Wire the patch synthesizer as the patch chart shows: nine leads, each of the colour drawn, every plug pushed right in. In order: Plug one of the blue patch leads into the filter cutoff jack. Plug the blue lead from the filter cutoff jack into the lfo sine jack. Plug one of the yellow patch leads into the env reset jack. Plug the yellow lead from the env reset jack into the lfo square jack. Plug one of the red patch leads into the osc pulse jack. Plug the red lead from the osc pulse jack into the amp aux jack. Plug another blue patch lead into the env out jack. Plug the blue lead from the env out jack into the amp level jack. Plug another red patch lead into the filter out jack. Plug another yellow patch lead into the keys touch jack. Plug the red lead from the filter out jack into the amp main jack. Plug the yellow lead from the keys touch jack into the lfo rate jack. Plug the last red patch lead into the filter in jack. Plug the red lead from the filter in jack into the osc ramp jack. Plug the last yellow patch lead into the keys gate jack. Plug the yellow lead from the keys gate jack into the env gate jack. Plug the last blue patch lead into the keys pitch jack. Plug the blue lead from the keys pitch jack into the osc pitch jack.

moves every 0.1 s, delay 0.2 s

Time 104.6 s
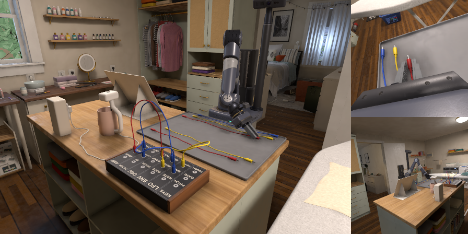C520 R601614490555566450433500426011e579501558

hold
R498493500
R495480499500498502500
R489468498500494508500
R480462498500487518500
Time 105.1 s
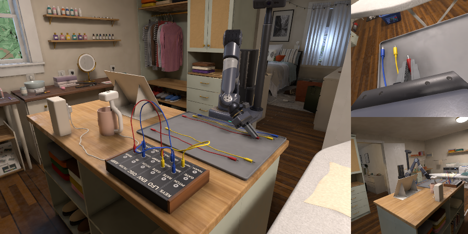C520 R600613489555567450433500426010e580499561

R467466496499482525500
R453476494498481529500
R442486492498480530500
R438492492499480530500
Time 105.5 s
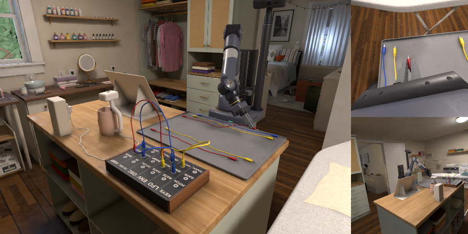C520 R589598487544580459452482414010e582492571

R434495491499479531500
R433496492499479531500
R433496492498480530500
R432495492498479530500
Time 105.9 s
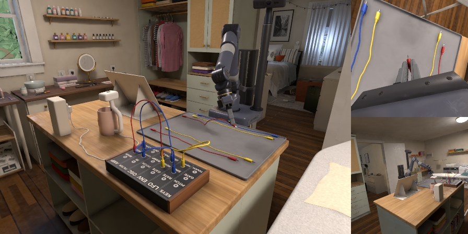C520 R562595483516593467493468406010e578494569

R433495492499479530500
R433495491498479531500
R434497487498479531500
R436500482498479531500
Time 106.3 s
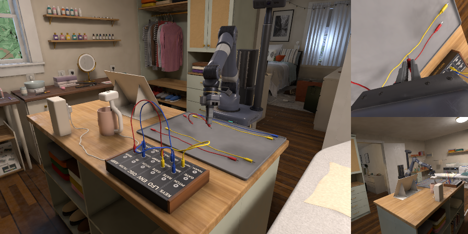C520 R533592479485592465536472411010e573496567

R442503473499481528500
R448507464499484524500
R453509458499489516500
R457509456499494508500
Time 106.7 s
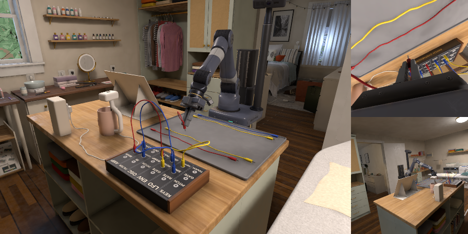C520 R507592469460580455568493427010e565505559

R460508457
R463508460
R469507466
R478506475
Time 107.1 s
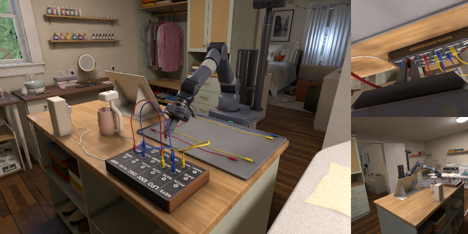C520 R488596450455575452574500432010e554524545

R488505485
R495502494
hold
hold
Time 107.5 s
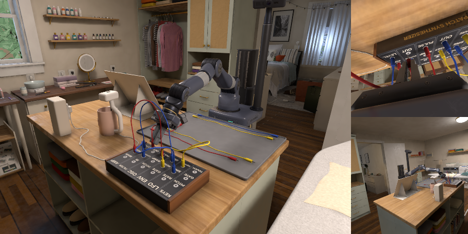C520 R479598441455575451574500432010e550538540

R501500501
hold
hold
hold
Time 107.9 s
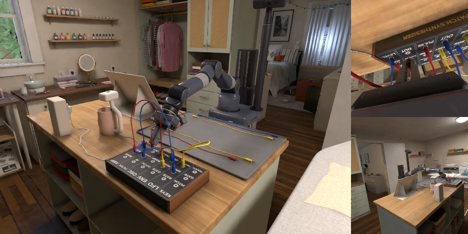C520 R479599441455575451574500432010e550538540

hold
R501501501499500500500
R501503501
R501504501499500501500
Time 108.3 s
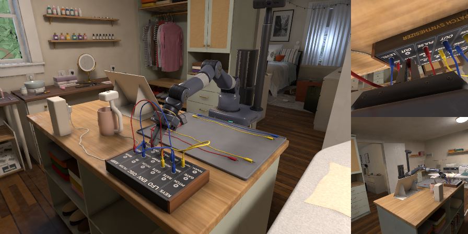C520 R479599441455575451574500433010e550538540

R500505501
R500504501
R500506501
R500507501
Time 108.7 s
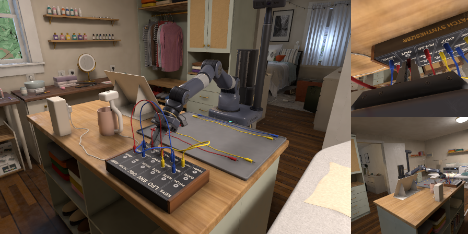C520 R480600441455574450574500432010e550537540

R500508501501500499500
R500508501
R500509501
R500511502501500499500
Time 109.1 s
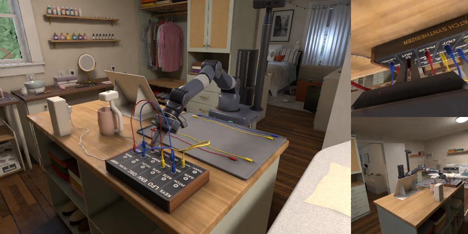C520 R480602441455574450574500432010e550538540

R501513502
R501515502
R501515502
R501512502
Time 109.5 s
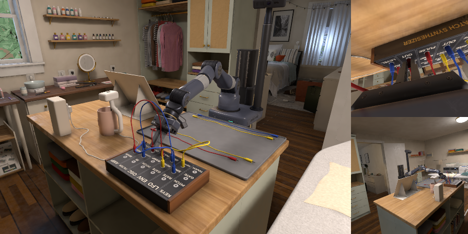C520 R480603441454573450574500433010e550538540

hold
R500510502
R500508501
R500505501501500499500
R500503501
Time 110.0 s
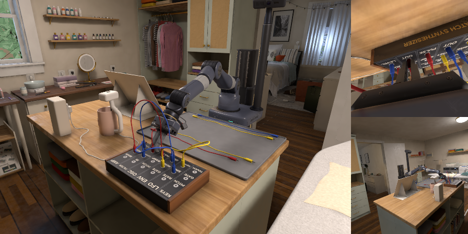C520 R480603441455574450574500432010e550539540

hold
hold
hold
R500499501500500500500
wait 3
R500499501500500500513
R500500501
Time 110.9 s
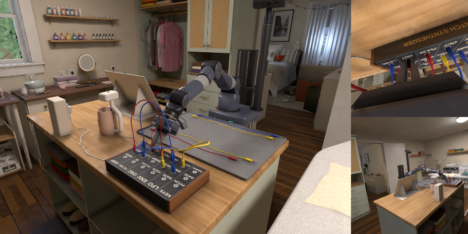C520 R480603441455574450574500433010e550539540

R500502501
hold
R501499502
R506489508
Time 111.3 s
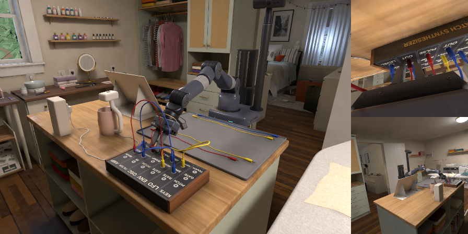C520 R480604440455574451574500433023e550539539

R513476516
R522465524
R528462531
R533465538
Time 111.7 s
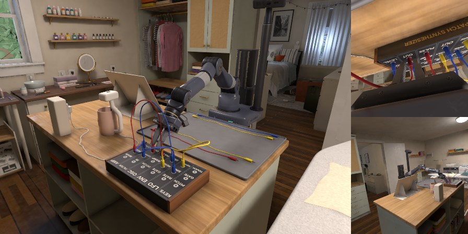C520 R483598445455574450574500433023e554526545

R537472543500501498500
R542481545500506493500
R546488544501511487500
R553495537502516481500
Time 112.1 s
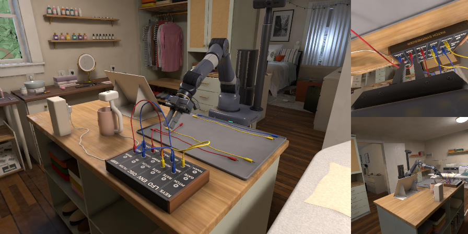C520 R499584461455574450573498432023e565504560

R560500530502519477500
R565506521502520476500
R566509514502520476500
R567511510502520476500
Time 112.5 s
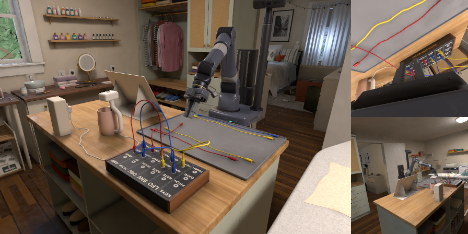C520 R522582476467586461551481416023e575495569

R567511508502520476500
R567511508502520476500
R567510508501519476500
R567511509501519475500
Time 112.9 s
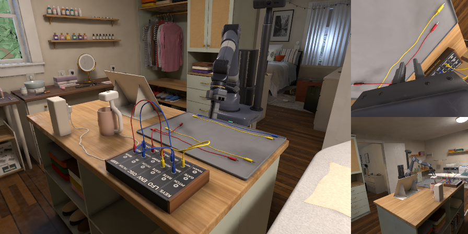C520 R551587480488595470516472405023e582493570

R568511509502520475500
R567511508502520475500
R566511508501520476500
R566511509501520475500
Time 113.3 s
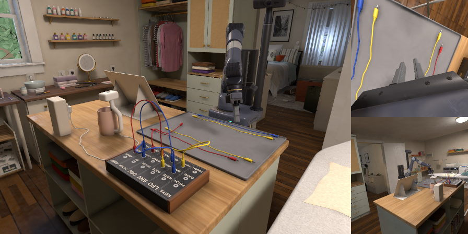C520 R580592483513595471477475406023e587491571

R565512508501520475500
R555520507501518477500
R543530506501516480500
R526532504501511487500
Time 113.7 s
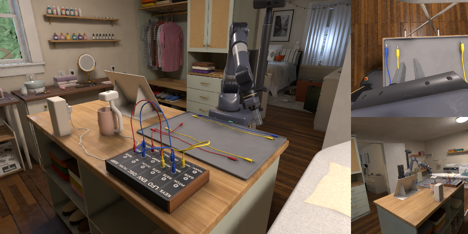C520 R608598487536587465444490418023e592491571

R513526502500505494500
R505515502
R501505501
hold
